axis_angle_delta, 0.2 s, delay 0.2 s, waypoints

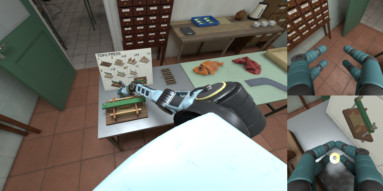R 626 -269 27, 64 27 -72, 39 -92 0, 0, tips 19 -6 130, 19 7 130, -19 17 131, -19 -19 131. L 490 450 399, 78 11 -62, 14 -99 0, 34, tips 19 25 131, 19 -25 131, -19 -25 131, -19 25 131. Base. Head -42 55. Camera 106 -47 758, 42 -38 -82, -67 -74 0

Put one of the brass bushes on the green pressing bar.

right position: -0.2 0.7 3.7; rotation: 0.54 -0.60 0.59 0.2; thumb: 0.0 0.2 -0.1; index: 0.0 -0.3 -0.1; middle: 0.0 -0.5 -0.1; ring: 0.0 0.5 -0.1
left position: 0.0 0.0 0.0; rotation: 0.24 -0.22 -0.94 0.6; gripper: 3.4; thumb: 0.0 0.0 0.0; index: 0.0 0.0 0.0; middle: 0.0 0.0 0.0; ring: 0.0 0.0 0.0
base: 0.0 0.0 0.0
head: 0.1 0.0
